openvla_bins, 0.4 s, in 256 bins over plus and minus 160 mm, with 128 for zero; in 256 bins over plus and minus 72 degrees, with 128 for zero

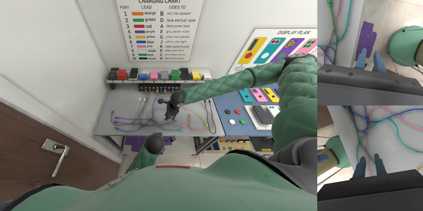R 54 78 760, -25 55 80, 8 -81 58, 25. L 12 237 698, 13 30 94, 6 95 -31, 21. Base. Head -9 54. Camera 1550, 0 -58 -82

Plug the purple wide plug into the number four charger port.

46 123 130 128 123 132 57 128 128 128 128 128 128 49 128 128 128 128 128
